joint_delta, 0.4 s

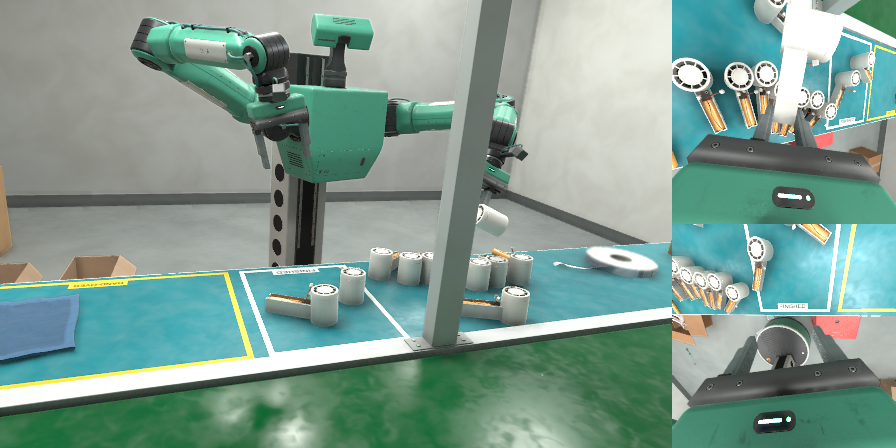R joints -10 117 14 100 129 -81 28, 502 -477 276, 6 24 -97, -24 -94 -25, 82. L joints 100 15 -101 75 -70 52 -151, 703 -82 162, 17 -53 -83, -47 -78 40, 29. Torso joints 496. Camera 1347 -1039 449, -73 61 -30, 63 78 7

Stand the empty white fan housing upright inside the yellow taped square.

R429519542463549556521500 L473456532532528441577495 T498
